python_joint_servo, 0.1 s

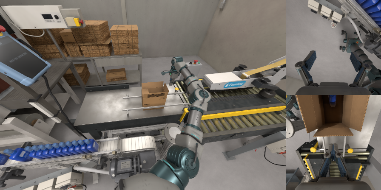R joints 123 71 -109 53 92 -105 -78, 433 -678 277, -1 1 -100, 85 -53 -1, 0. L joints -1 115 21 108 119 -97 25, 363 429 345, 0 0 -100, 0 -100 0, 96. Torso joints 352. Base. Head -39 46. Camera 73 -53 833, 54 -44 -72, -63 -77 0
right.servo_j([2.152, 1.242, -1.895, 0.924, 1.602, -1.830, -1.355])
right.gripper.move(0.000)
left.servo_j([-0.014, 2.006, 0.366, 1.882, 2.081, -1.699, 0.440])
left.gripper.move(0.096)
torso.move(0.352)
base.move(0.000, 0.000, 0.000)
head.move(-0.687, 0.801)

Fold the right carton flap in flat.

right.servo_j([2.143, 1.264, -1.950, 0.973, 1.628, -1.772, -1.331])
left.servo_j([-0.016, 2.006, 0.365, 1.881, 2.080, -1.698, 0.439])
head.move(-0.685, 0.801)
